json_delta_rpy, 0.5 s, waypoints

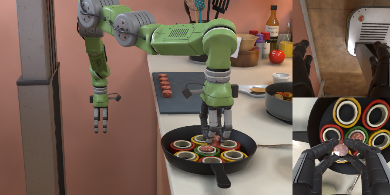R 427 -610 990, 0 1 -100, -13 99 1, 8, tips 19 -12 146, 18 12 146, -18 12 146, -18 -11 146. L 86 283 679, 0 0 -100, 0 -100 0, 126, tips 18 74 147, 18 -74 147, -18 -74 147, -18 74 147. Base. Camera 211 -1710 1455, 4 95 -31, 100 -4 0

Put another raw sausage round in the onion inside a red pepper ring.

{"right": {"position": {"x": -5.1, "y": -27.8, "z": -10.0}, "rotation": {"roll": -0.7, "pitch": 0.1, "yaw": 0.4}, "grip": 0.00, "thumb": {"thumb_x": -0.3, "thumb_y": 2.8, "thumb_z": -0.9}, "index": {"index_x": 0.0, "index_y": -4.1, "index_z": -1.7}, "middle": {"middle_x": 0.0, "middle_y": -3.8, "middle_z": -1.5}, "ring": {"ring_x": 0.0, "ring_y": 4.7, "ring_z": -1.6}}, "left": {"position": {"x": -0.2, "y": 1.2, "z": -0.5}, "rotation": {"roll": -0.1, "pitch": 0.0, "yaw": 0.0}}, "base": {"forward": 0.3, "left": 0.0, "turn_left": 0.0}}
